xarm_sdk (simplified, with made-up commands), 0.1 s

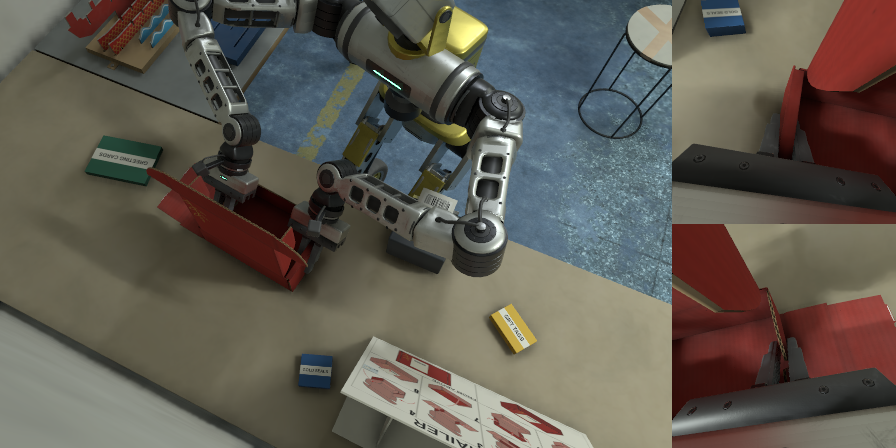R 519 -114 19, 60 12 -79, 19 -98 0, 12. L 475 104 26, 63 13 -77, 20 -98 -1, 13. Base. Camera 696 413 990, -31 -30 -90, -68 73 -1
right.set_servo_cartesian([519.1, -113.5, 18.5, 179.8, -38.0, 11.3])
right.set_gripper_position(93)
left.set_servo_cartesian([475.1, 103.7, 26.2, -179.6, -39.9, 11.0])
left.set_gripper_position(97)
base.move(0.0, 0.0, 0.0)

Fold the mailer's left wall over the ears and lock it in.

right.set_servo_cartesian([518.1, -114.4, 3.0, 179.7, -37.8, 11.1])
right.set_gripper_position(106)
left.set_servo_cartesian([477.4, 103.3, 17.3, -179.7, -40.0, 11.1])
left.set_gripper_position(0)
base.move(0.0, 0.1, 0.0)
